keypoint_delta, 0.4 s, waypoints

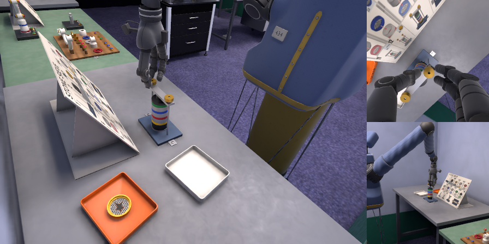R -73 343 613, 1 100 0, 32 0 95, 30, tips 0 -27 177, 15 25 178, -15 26 178. Base. Camera 1347, 5 65 76, 100 -8 0

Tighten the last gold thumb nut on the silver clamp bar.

R502499500541499499459500501t500500500i500500500m500500500 B500500500
